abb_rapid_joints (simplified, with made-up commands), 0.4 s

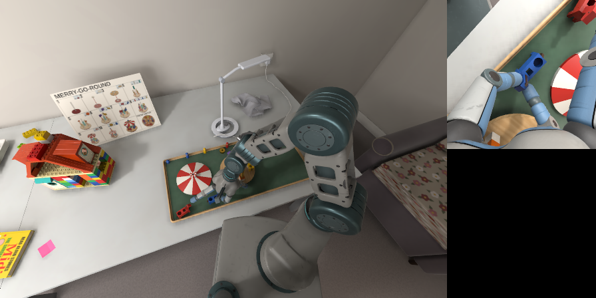R joints 38 -102 25 131 -12 15 39, 275 223 800, -12 22 -97, 88 48 0, 8, tips 0 -12 158, 124 0 138, 0 15 158, -124 0 138. Torso joints 564. Base. Head 8 55. Camera 11 173 1525, 57 8 -82, 14 -99 0
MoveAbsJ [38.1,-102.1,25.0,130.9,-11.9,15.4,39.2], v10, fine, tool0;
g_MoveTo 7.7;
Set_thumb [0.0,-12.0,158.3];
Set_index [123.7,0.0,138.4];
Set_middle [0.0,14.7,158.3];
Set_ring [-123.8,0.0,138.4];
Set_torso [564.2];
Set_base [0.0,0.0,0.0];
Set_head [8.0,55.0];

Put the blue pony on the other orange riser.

MoveAbsJ [38.2,-101.8,22.0,131.2,-12.1,18.1,39.5], v40, fine, tool0;
g_MoveTo 0.0;
Set_thumb [0.0,7.0,145.3];
Set_index [115.5,0.0,145.5];
Set_middle [0.0,-14.8,138.3];
Set_ring [-115.6,0.0,145.4];
